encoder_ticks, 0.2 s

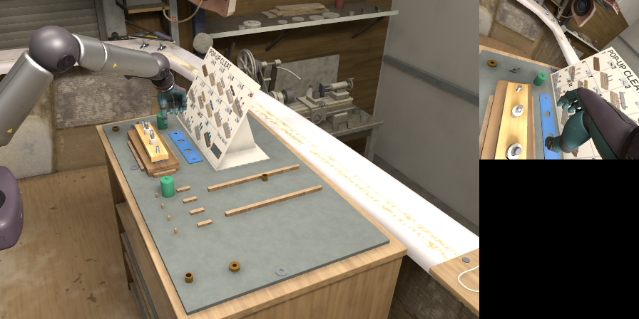R joints 4 46 36 76 -6 34 -34, 630 267 141, 0 -1 -100, 58 82 -1, 66, tips 15 6 124, 21 87 126, 4 88 126, -13 88 122, -27 88 110. Torso joints 706. Base. Camera 270 -1053 792, 36 77 -52, 91 -42 0
2092,2568,2462,2912,1975,2435,1660,66,15,6,124,21,87,126,4,88,126,-13,88,122,-27,88,110,706,0,0,2048

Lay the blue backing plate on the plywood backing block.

2126,2708,2568,2743,1959,2609,1411,66,15,7,124,21,87,126,4,89,126,-13,88,122,-27,90,109,706,0,0,2048
